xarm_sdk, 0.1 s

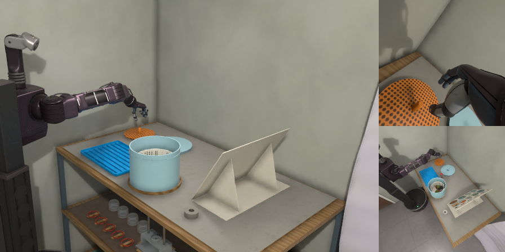R 716 -171 119, 16 -6 -99, 92 -36 17, 44, tips 12 11 104, 20 68 105, 5 67 106, -8 34 56, -18 33 50. Base. Camera -1060 -1262 835, 86 38 -34, 42 -91 4
arm.set_servo_cartesian([715.9, -171.3, 119.5, 170.3, 0.0, 68.7])
arm.set_gripper_position(465)
arm.move_thumb(12.0, 10.8, 104.2)
arm.move_index(19.5, 67.8, 105.4)
arm.move_middle(5.1, 67.3, 105.6)
arm.move_ring(-8.1, 33.6, 55.8)
arm.move_little(-18.0, 32.8, 50.2)
base.move(0.0, 0.0, 0.0)

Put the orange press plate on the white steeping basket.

arm.set_servo_cartesian([717.2, -165.7, 115.6, 170.2, 0.0, 68.7])
arm.set_gripper_position(469)
arm.move_thumb(12.1, 10.6, 104.3)
arm.move_index(19.5, 68.0, 105.4)
arm.move_middle(5.1, 67.4, 105.7)
arm.move_ring(-8.2, 33.6, 55.8)
arm.move_little(-17.8, 32.8, 50.3)
